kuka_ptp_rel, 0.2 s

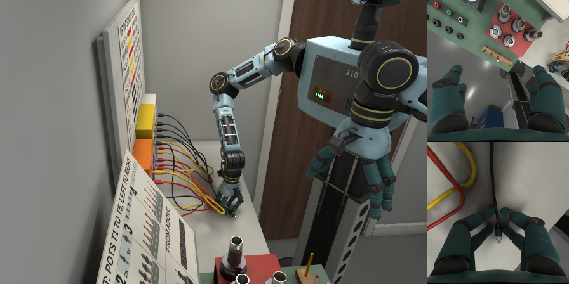R joints 38 50 -94 101 41 -58 -105, 303 -218 815, 1 -2 -100, -99 13 -1, 8, tips 19 -12 131, 19 12 131, -19 15 131, -19 -17 131. L joints 91 53 -65 96 -86 115 -46, 471 271 1305, 0 0 -100, 0 -100 0, 112, tips 19 66 131, 19 -66 131, -19 -66 131, -19 66 131. Torso joints 889. Base. Camera 952 484 1646, -54 -68 -49, -80 60 5

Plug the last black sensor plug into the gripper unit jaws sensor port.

R: GRIP(0.0)
R: SET_thumb({thumb_x 0.0, thumb_y 8.0, thumb_z -4.1})
R: SET_index({index_x 0.0, index_y -13.9, index_z -6.1})
R: SET_middle({middle_x 0.0, middle_y -12.8, middle_z -6.2})
R: SET_ring({ring_x 0.0, ring_y 13.2, ring_z -5.7})
